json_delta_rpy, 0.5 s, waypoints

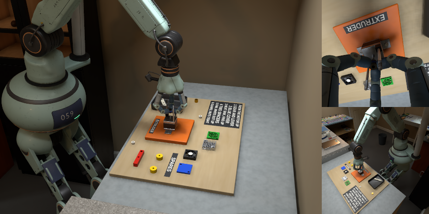R 460 142 91, 1 0 -100, 41 91 1, 8, tips 0 -16 132, 8 6 133, -8 5 133. Base. Camera 1110 -698 717, -56 67 -49, 78 63 -3

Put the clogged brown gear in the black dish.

{"arm": {"position": {"x": -2.5, "y": 3.2, "z": 52.0}, "rotation": {"roll": 0.1, "pitch": 0.5, "yaw": 1.0}, "grip": 0.07, "thumb": {"thumb_x": 0.0, "thumb_y": 18.7, "thumb_z": -14.7}, "index": {"index_x": -23.6, "index_y": -14.6, "index_z": -26.1}, "middle": {"middle_x": 24.2, "middle_y": -14.3, "middle_z": -26.9}}, "base": {"forward": -0.1, "left": 0.1, "turn_left": 0.0}}
